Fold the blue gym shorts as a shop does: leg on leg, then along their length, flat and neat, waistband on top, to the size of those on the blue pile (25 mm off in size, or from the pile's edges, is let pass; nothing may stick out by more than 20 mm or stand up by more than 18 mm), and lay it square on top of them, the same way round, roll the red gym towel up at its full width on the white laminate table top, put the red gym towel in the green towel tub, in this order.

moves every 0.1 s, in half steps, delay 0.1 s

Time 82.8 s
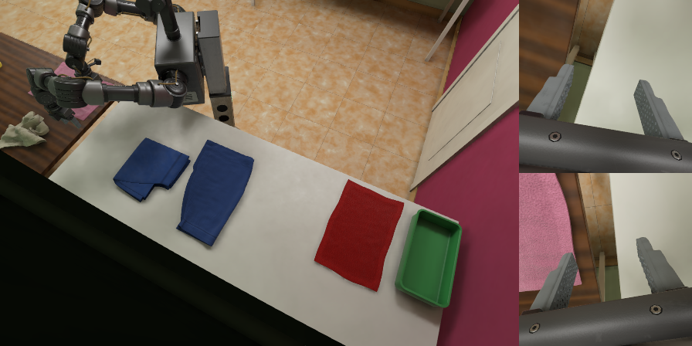C563 R290786514500600500594500465063e309700571 L271786463500600500594500465065e326701436

B500500522
L499502496 B500500528
R501500498 B500500535
B500500542
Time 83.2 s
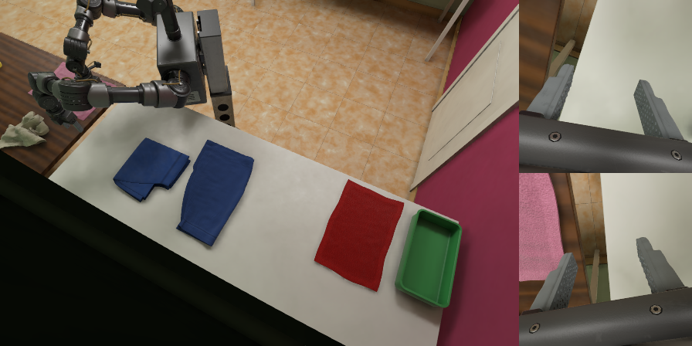C563 R292786505500600500596500472063e306700562 L277786452500600500596500471065e335701429

L504498499 B500500548
B500500553
R500500498 B500500559
L500500498 B500500564
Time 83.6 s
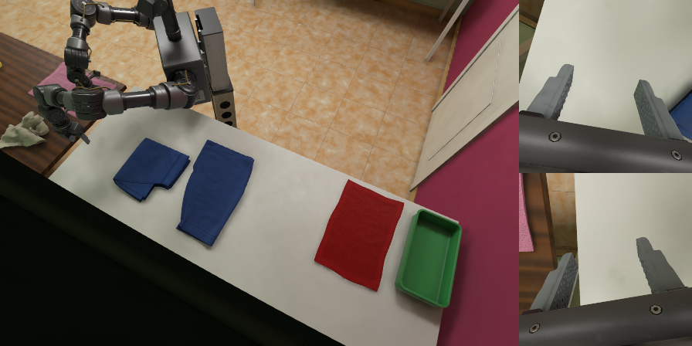C563 R299786487500600500599500486063e304700544 L292786433500600500599500486065e354701417

B500500568
L502498500500498500500 B500500572
R502500500500498500500 L502498500 B500500575
B500500578
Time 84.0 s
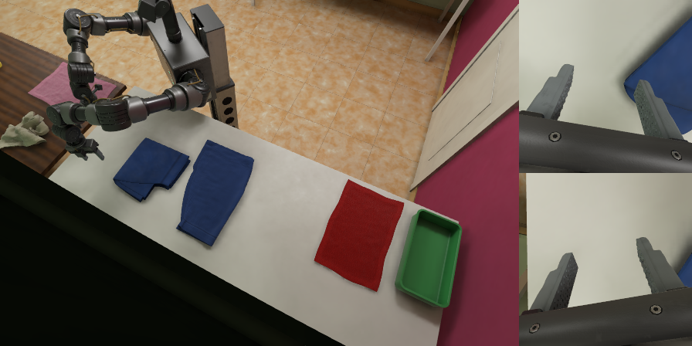C563 R312786463500600500600500508063e305700520 L317786409500600500600500508065e381701407

L502500500 B500500581
B500500583
B500500584
R500498500 B500500584
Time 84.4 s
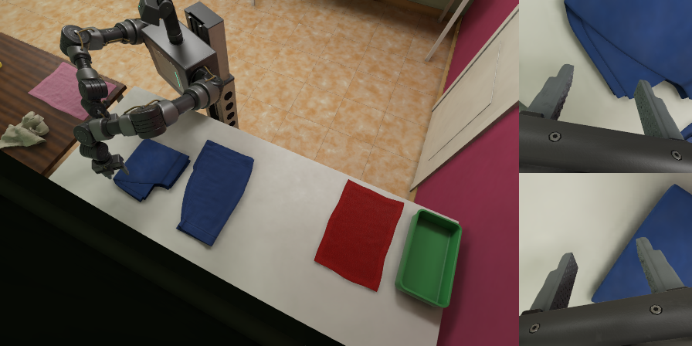C563 R331786443500600500595500530063e311700500 L347786391500600500596500529065e406701403

B500500584
B500500583
B500500582
B500500579
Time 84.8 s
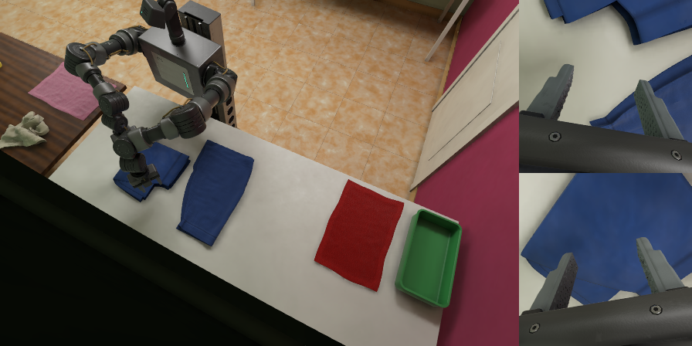C563 R358786424500600500585500553063e324700475 L386786378500600500585500553065e441701405

B500500576
B500500574
B500500568
B500500564
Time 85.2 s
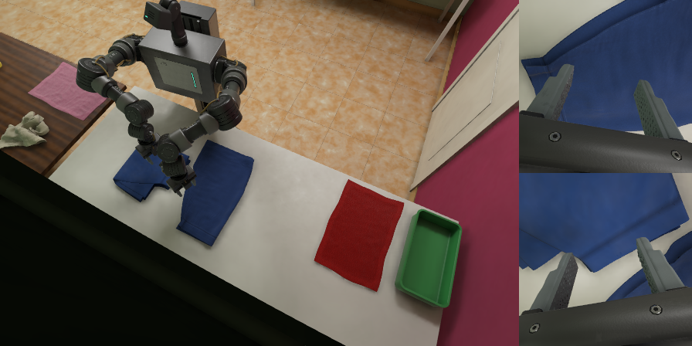C563 R389786413500600500568500573063e345700451 L429786376500600500569500573065e477701418

B500500560
B500500555
R498500501 L497498499 B500500548
B500500542
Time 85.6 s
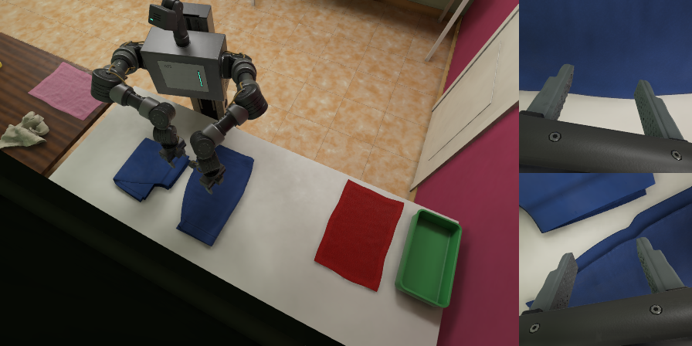C563 R411786411500600500554500584063e361700441 L457786381500600500555500584065e496701430

B500500536
L498500501 B500500529
R498500501500502500500 B500500523
L498500501 B500500515
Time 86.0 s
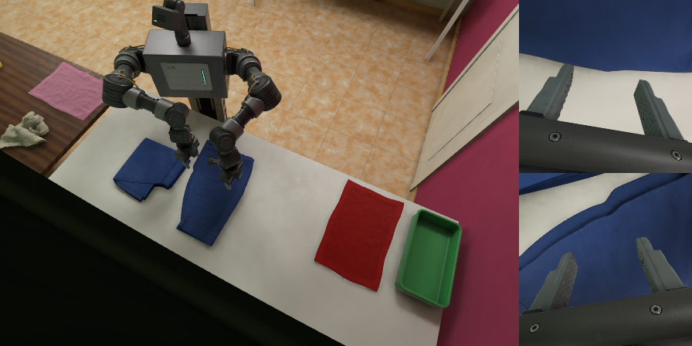C563 R424786411500600500546500589063e370700436 L473786386500600500546500589065e506701438

R496500500 L496500500500502500500 B500500508
hold
hold
hold
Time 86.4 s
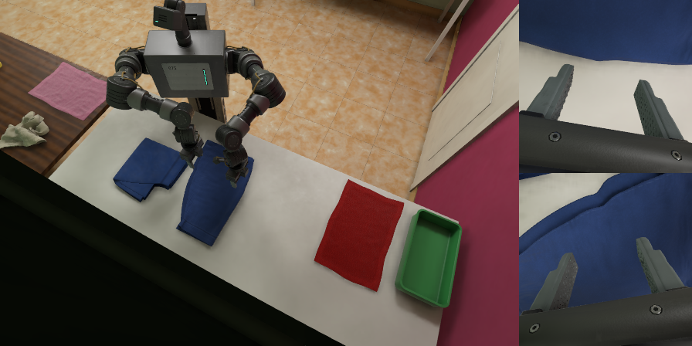C563 R427786411500600500544500590063e371700435 L476786387500600500545500590065e507701439

hold
R500502500500492500500
R497506499500484500497
R497510497502480499500
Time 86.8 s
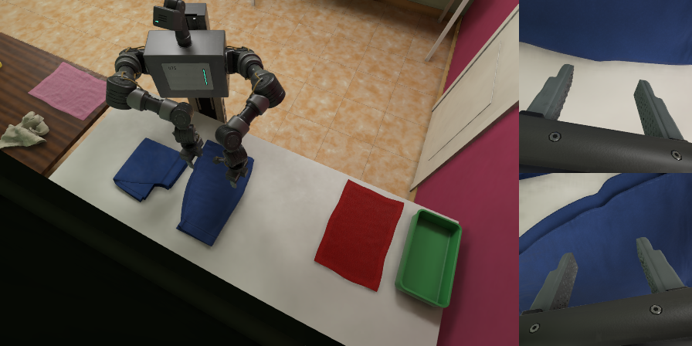C563 R427786411500600500541500591063e371701435 L475786387500600500545500590065e507701439

R496512495503476501497
R496512495501474502500
R496512495501472502500
R494512496502470499500
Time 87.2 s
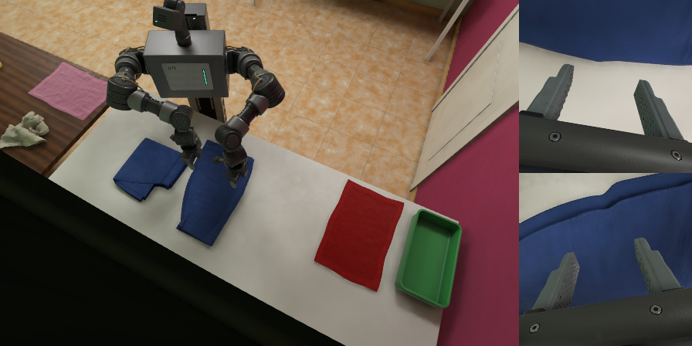C563 R426788410500600501527499596059e372701435 L475786387500600500545500590065e507701439

R494514496502468499495
R494516496503466501500
R496516495503464501500
R496516495503462501500
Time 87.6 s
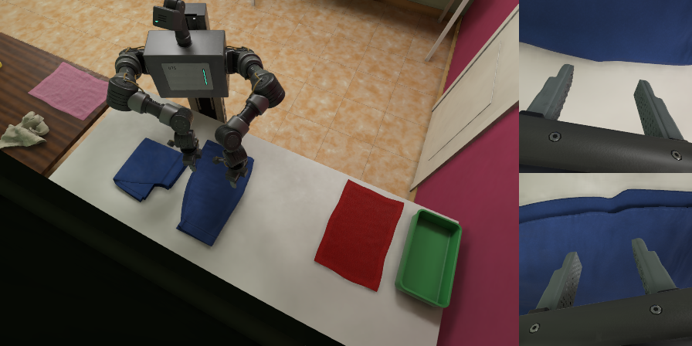C563 R425792409499600503502497600054e373702435 L475786387500600500545500590065e507701439

R493518494501462502495
R493518494500462500500
R493518494502462499497e508498503
R494516496503462501500
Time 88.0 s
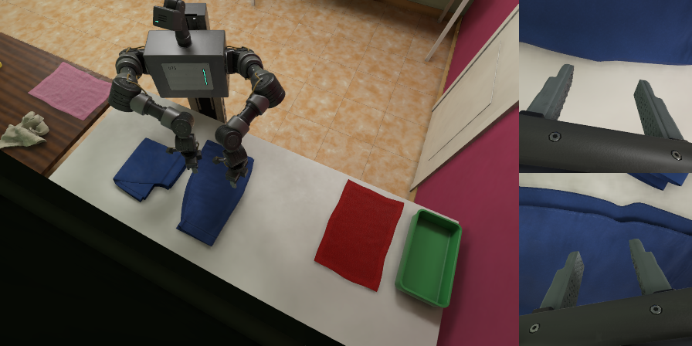C563 R423795408498600503475496597046e374703435 L475786387500600500545500590065e507701439

R494516496503462501500
R496516495503462501500
R495518493503462501495
R493516494502462499500
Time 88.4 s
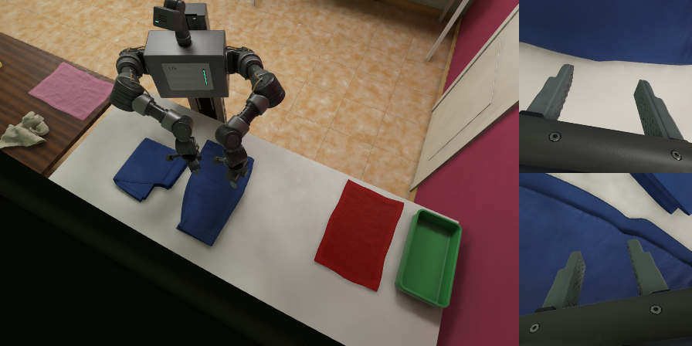C563 R423798407496600504453494588046e376703436 L475786387500600500545500590065e507701439

R493516494502464499500e500514494
R494516496500466500500e502516493
R496516495501468502496e504516494
R496514495503468501500e505512496
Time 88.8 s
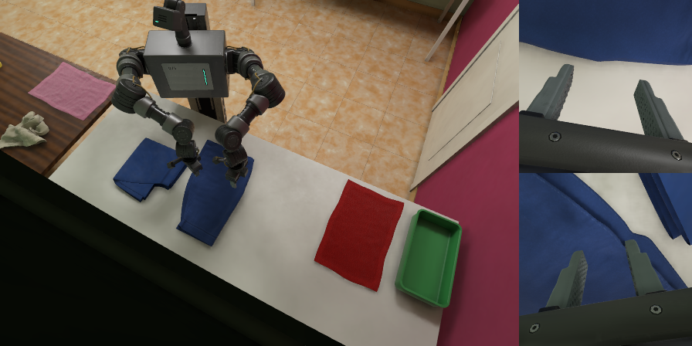C563 R421802406495600504432493573041e376705435 L475786387500600500545500590065e507701439

R496512495503470501500e502514495
R495512498500472500500e498514494
R497512497500476500497e497518493
R497510497500478500500e500514496
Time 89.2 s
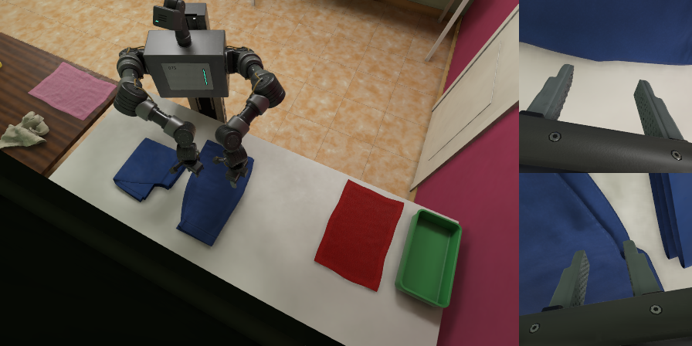C563 R421805405493600504416492554034e377709434 L475786387500600500545500590065e507701439

R497508497503482501500
R497504499500488500500
R500500500500496500500
hold
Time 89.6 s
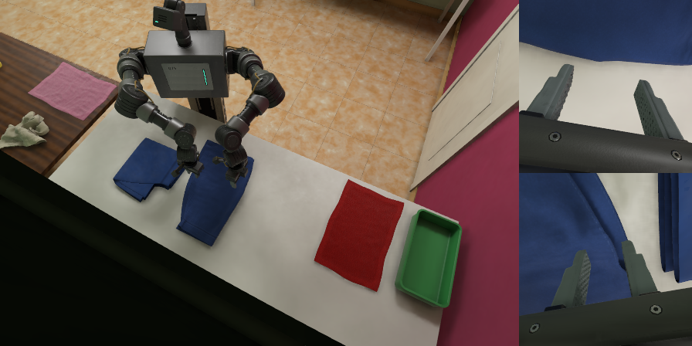C563 R420806405492600504411491545034e377710433 L475786387500600500545500590065e507701439

hold
hold
R500510500
R498518501
R498520501
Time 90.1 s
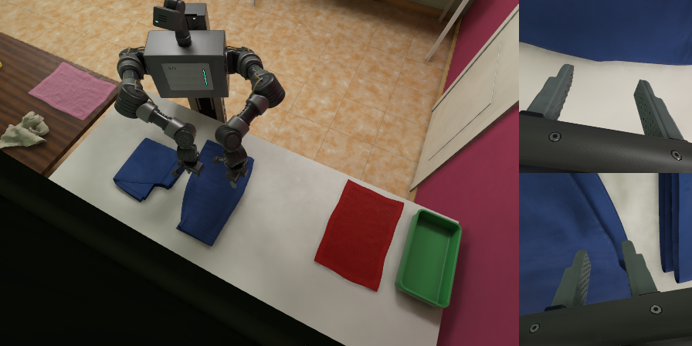C563 R420807405492600504411491545034e377711433 L475786387500600500545500590065e507701439

R499520498
R499520498
R500520500
R501516502e497522493
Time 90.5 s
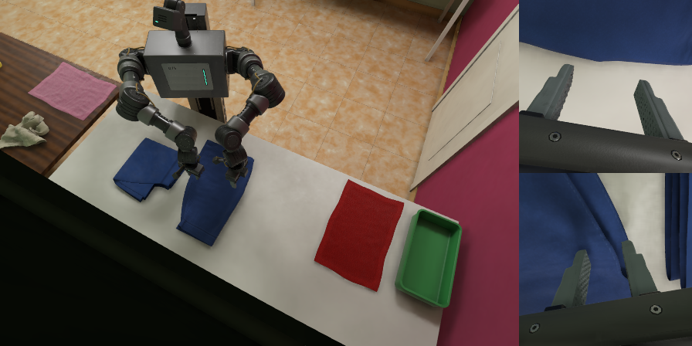C563 R420812404492600504411491545034e378714432 L475786387500600500545500590065e507701439

R500510500e497520493
R500508500e498516494
R500508500
R500508500
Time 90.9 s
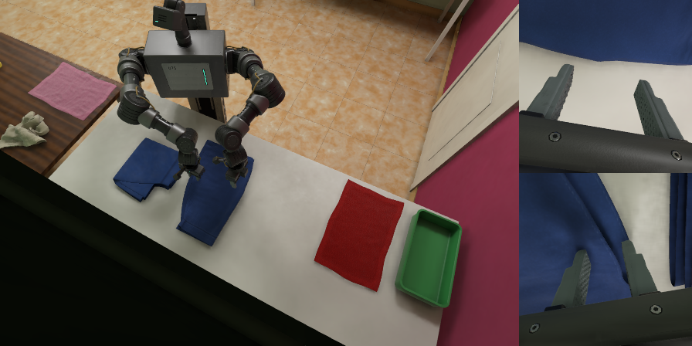C563 R420814404492600504411491545034e377718431 L475786387500600500545500590065e507701439

R498508501
hold
R500502500500500500496
R502502499
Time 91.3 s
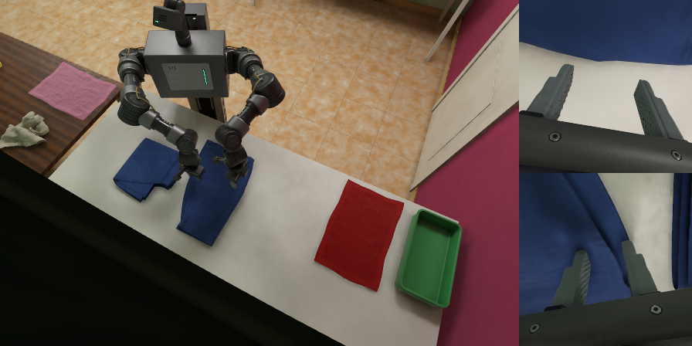C563 R420815405492600504411492545034e377718431 L475786387500600500545500590065e507701439

R504502499500500500492
R504502499
R504502499501500502494
R504502499
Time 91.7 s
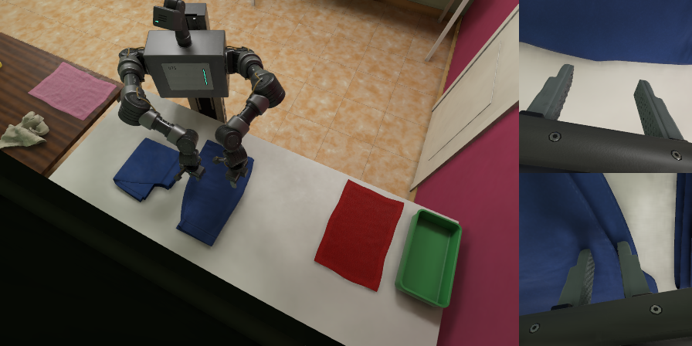C563 R421815404493600504411492545021e378719431 L475786387500600500545500590065e507701439

R504502499500500500496
R504502499
R504502499500498500496
R506502498
